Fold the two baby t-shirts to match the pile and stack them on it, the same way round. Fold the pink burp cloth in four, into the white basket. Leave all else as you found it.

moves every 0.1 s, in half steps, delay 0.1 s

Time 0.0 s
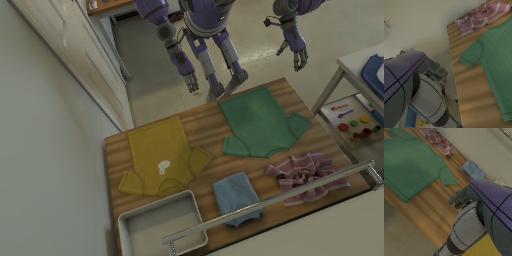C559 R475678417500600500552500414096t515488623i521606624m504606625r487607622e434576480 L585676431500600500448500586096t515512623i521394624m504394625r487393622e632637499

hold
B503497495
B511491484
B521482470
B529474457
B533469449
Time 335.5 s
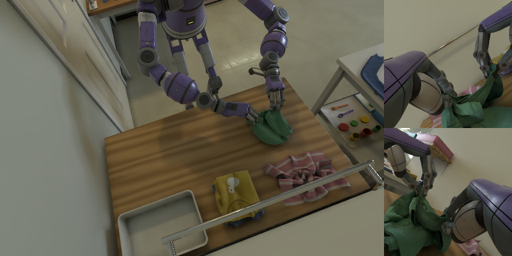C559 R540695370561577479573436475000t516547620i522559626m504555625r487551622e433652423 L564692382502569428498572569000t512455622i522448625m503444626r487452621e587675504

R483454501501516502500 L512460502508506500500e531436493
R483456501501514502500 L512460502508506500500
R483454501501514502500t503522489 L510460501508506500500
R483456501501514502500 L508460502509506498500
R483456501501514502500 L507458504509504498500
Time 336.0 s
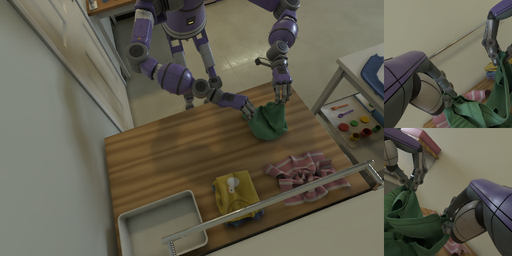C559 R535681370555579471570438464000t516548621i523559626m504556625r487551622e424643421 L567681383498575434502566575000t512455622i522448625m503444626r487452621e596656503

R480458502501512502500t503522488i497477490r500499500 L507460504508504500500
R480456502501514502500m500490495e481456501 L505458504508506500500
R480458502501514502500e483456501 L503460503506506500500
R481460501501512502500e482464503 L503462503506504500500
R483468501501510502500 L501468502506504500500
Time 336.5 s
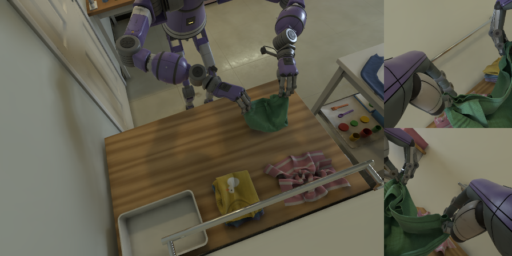C559 R530671370550580466566440455000t516548621i522559626m503555625r487550622e420635421 L568671384495579438506562578000t512455622i522449625m503444626r487452621e598646503

R487476500501508502500 L501474502504504499500
R491482502 L501482502504502499500
R496490501
R498496501500502500500
R500500500
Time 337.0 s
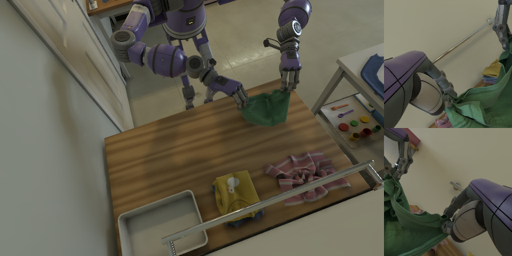C559 R527665371546581464564441451000t516548621i522559626m503554625r487550622e418630422 L568665384494581442508558581000t512455622i522449625m503444626r487452621e599639502

hold
hold
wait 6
R502492501
R504484501 L498502499498502499500
R508474502499500498500 L498504499
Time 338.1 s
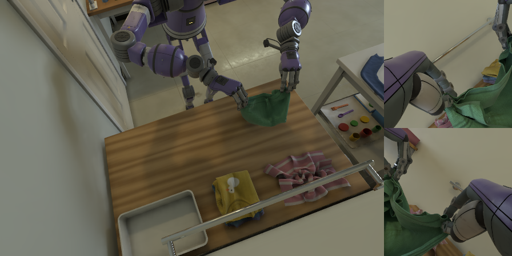C559 R527665371546581464564441451000t516548621i522559626m503554625r487550622e418630422 L568665384494581442508558581000t512455622i522449625m503444626r487452621e599639502

R509466505499502498500 L498504499498504499500
R511456505499502498500 L498504499498504501500
R511450503497502497500 L498506499498504501500
R513450504497502497500e508470500 L498508499498504499500
R513448504497502497500e510466503 L496506499496504499500
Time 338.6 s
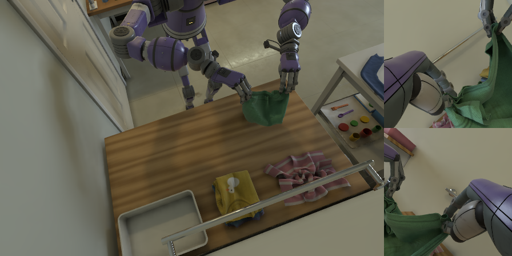C559 R530654372548579462562439451000t516548621i522559626m503554625r487550622e420623422 L567667384492580440510560579000t512455622i522449625m503444626r487452621e599640502

R513450506497504497500 L496506499496504501500
R513452506 L498508501498504501500
R513450504499502498500 L498506499498504501500
R513448504497502497500 L498508499498504501500
R513448504497502495500 L496508499498504499500m502512494
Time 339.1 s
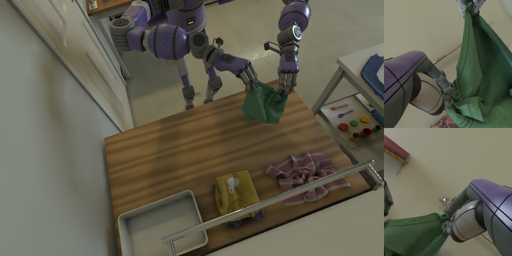C559 R533640373549577459559436451000t516548621i522559626m503554625r487550622e423616423 L567668384489578438513562577000t512455622i522449625m503444626r487452621e599642503

R513446504497502495500e511472505 L496506499498504499500
R511454505499502498500e510468507 L498506499498504501500
R511460505498502499500e513474506 L498506499
R508470502498502499500e507484504 L498504499498502499500m500513494
R504478501499502498500e503490503 L498502499
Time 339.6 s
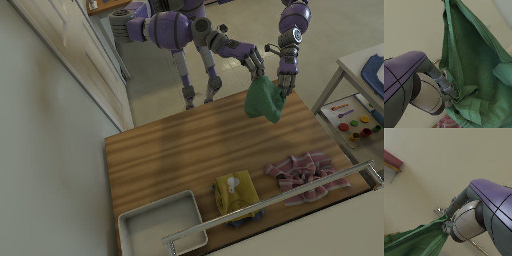C559 R536629374550575457557434451000t516548621i522559626m503554625r487550622e425610424 L566670384487577437515564576000t512455622i522449625m505443626r487452621e599643503

R502488501
hold
hold
hold
Li497517492
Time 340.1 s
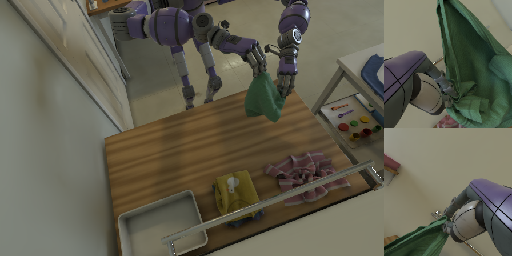C559 R537626374550574456556433451000t516548621i522559626m503554625r487550622e426609425 L566670384487577437516564575000t512455622i522449625m505443626r487452621e599643503

L502502501t505482491i497512494m500510495r500497501
Lt504500500i498499499m499500498r500490501
Lt503518502i500486500m500490499r500484501
Lt505527503i501479501m500488499r500474501
Lt504529502i501477500m500484500r500482500
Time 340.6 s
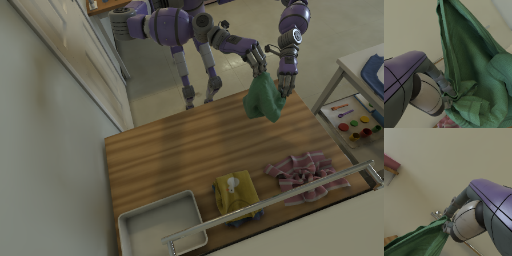C559 R537626374550574456556433451000t516548621i522559626m503554625r487550622e426609425 L566670384487577437516564575009t514463623i521441625m504438625r487440622e599643503

L500500500499500502500t501514501i500487500r500489499
Lt500503500i500497500m500495500
hold
hold
Li500501500
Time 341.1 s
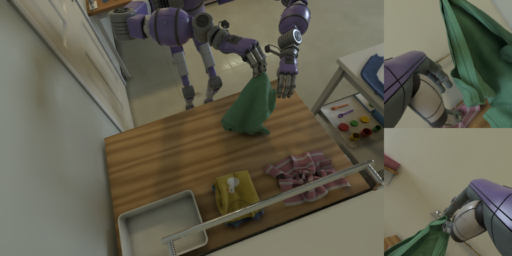C559 R537626374550574456556433451000t516548621i522559626m503554625r487550622e426609425 L566670384487576437515565575042t516482624i521425626m504425625r487425622e599644503

hold
hold
hold
hold
hold
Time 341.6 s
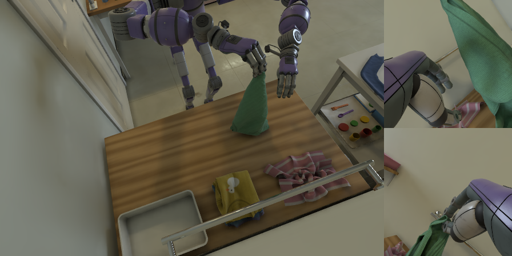C559 R537626374550574456556433451000t516548621i522559626m503554625r487550622e426609425 L566670384487576437515565575041t516481624i521425626m504425625r487425622e599644503

hold
hold
hold
hold
hold
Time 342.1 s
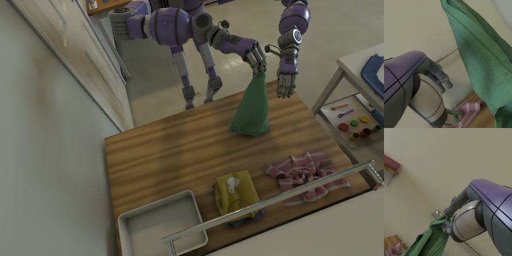C559 R537626374550574456556433451000t516548621i522559626m503554625r487550622e426609425 L566670384487576437515565575041t516481624i521425626m504425625r487425622e599644503

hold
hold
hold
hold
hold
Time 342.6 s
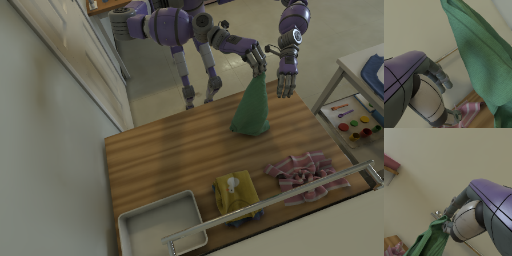C559 R537626374550574456556433451000t516548621i522559626m503554625r487550622e426609425 L566670384487576437515565575041t516481624i521425626m504425625r487425622e599644503

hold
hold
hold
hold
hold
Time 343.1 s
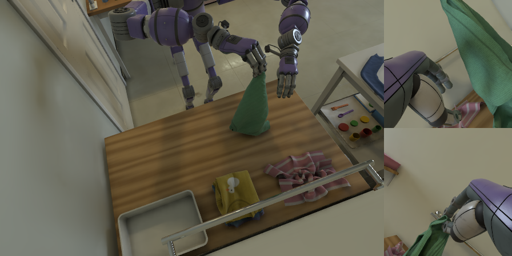C559 R537626374550574456556433451000t516548621i522559626m503554625r487550622e426609425 L566670384487576437515565575041t516481624i521425626m504425625r487425622e599644503

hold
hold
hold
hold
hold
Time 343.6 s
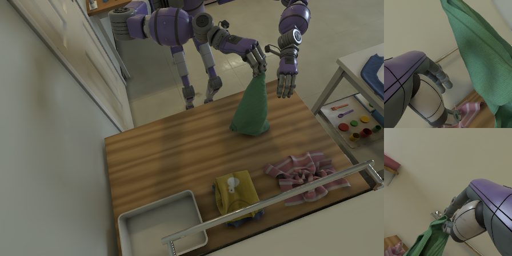C559 R537626374550574456556433451000t516548621i522559626m503554625r487550622e426609425 L566670384487576437515565575041t516481624i521425626m504425625r487425622e599644503

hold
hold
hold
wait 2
L496498507503500497500
L492498519504502495500i500499500m500499500
